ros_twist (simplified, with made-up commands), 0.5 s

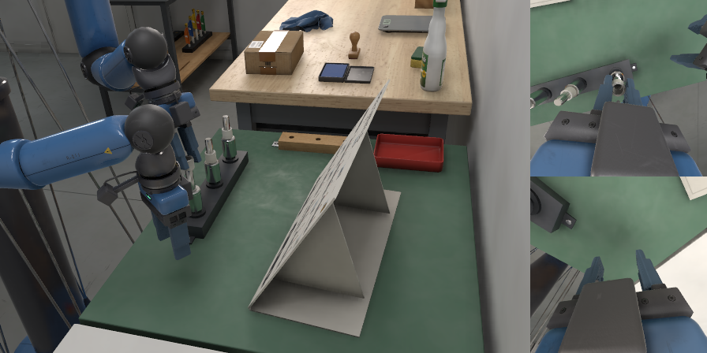R 380 -169 91, 0 0 -100, 75 -66 0, 56. L 357 -7 161, 26 -13 -96, -46 -89 0, 22. Base. Camera 744 -810 669, -23 81 -54, 97 24 -7

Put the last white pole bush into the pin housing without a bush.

right_twist: {linear: {x: 0.000, y: 0.000, z: 0.000}, angular: {x: 0.00, y: 0.00, z: 0.00}}
right_gripper: {position: 0.056}
left_twist: {linear: {x: 0.000, y: 0.000, z: -0.023}, angular: {x: -0.02, y: 0.00, z: 0.00}}
left_gripper: {position: 0.000}
cmd_vel: {linear: {x: 0.000, y: 0.000}, angular: {z: 0.000}}
